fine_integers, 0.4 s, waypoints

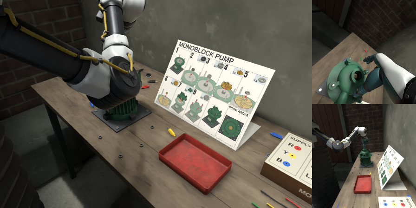R 508 -366 264, 0 0 -100, 79 62 0, 96, tips 15 -9 124, 24 102 125, 6 103 125, -9 40 66, -21 39 59. Base. Camera -301 -446 592, 82 -7 -57, -10 -100 -1
50756,-36613,26428,13697,28251,-24,9600,1501,-939,12385,2386,10234,12542,601,10277,12532,-948,3960,6599,-2136,3912,5911,0,0,0

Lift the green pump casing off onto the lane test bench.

50682,-36607,25164,13696,28258,-31,7210,1503,1090,12704,2281,9264,12789,597,9334,12627,-1045,4029,6246,-2140,3911,5721,-28,12,-9
